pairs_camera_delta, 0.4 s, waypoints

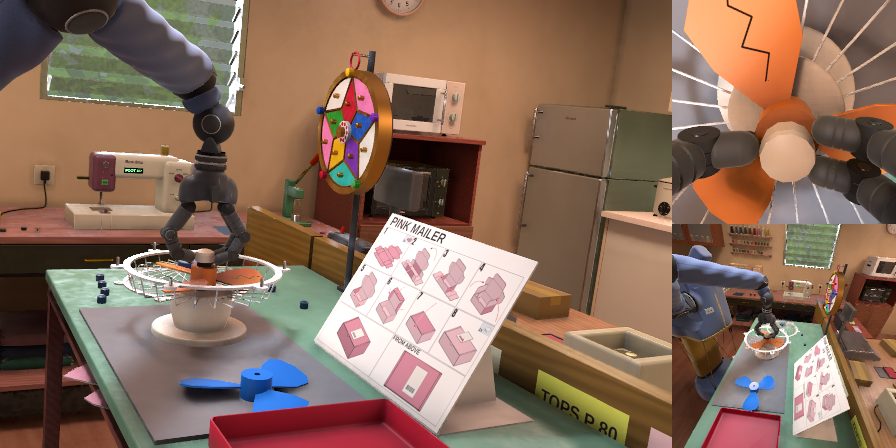R -255 72 1416, -10 98 16, 90 3 43, 33, tips 0 -28 159, 15 27 161, -15 27 160. Base. Camera 1333, 10 -98 -16

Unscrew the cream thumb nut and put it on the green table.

position x=+1 y=+0 z=-1 rotation rx=+1.8 ry=-16.6 rz=-2.6 grip=-7 thumb thumb_x=+0 thumb_y=+3 thumb_z=-1 index index_x=+0 index_y=-6 index_z=-1 middle middle_x=+0 middle_y=-4 middle_z=+0 | base forward=+0 left=+0 turn_left=+0.0
